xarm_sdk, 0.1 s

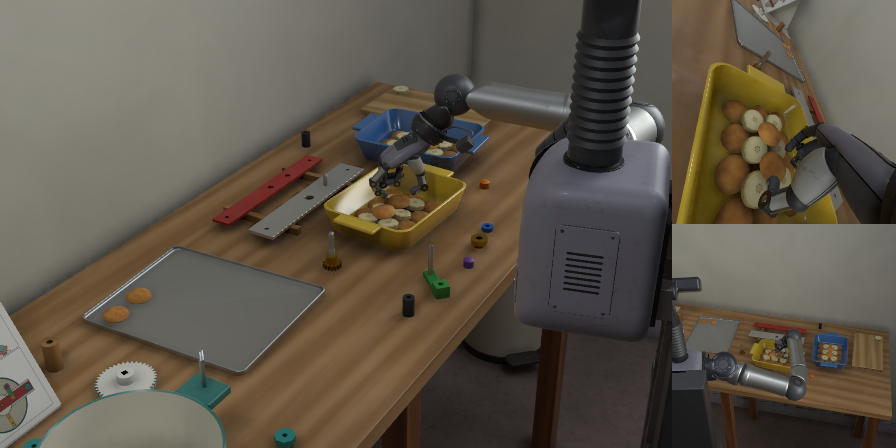R 382 -391 37, 0 0 -100, 90 44 0, 24, tips 13 14 90, 13 65 92, 6 36 62, -8 34 55. Base. Camera 13 1039 822, 28 -82 -49, -95 -31 -3
arm.set_servo_cartesian([382.2, -391.0, 37.2, 179.9, 0.2, 116.3])
arm.set_gripper_position(255)
arm.move_thumb(13.5, 13.7, 90.3)
arm.move_index(13.5, 64.6, 91.6)
arm.move_middle(5.6, 36.4, 61.9)
arm.move_ring(-8.2, 34.0, 55.1)
base.move(0.0, 0.0, 0.0)

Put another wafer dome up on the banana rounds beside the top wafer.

arm.set_servo_cartesian([382.5, -390.6, 63.7, 179.9, 0.1, 116.3])
arm.set_gripper_position(257)
arm.move_thumb(13.7, 13.8, 90.1)
arm.move_index(13.8, 64.8, 91.6)
arm.move_middle(5.6, 36.5, 61.2)
arm.move_ring(-8.2, 33.9, 54.3)
base.move(-0.1, -0.2, 0.0)
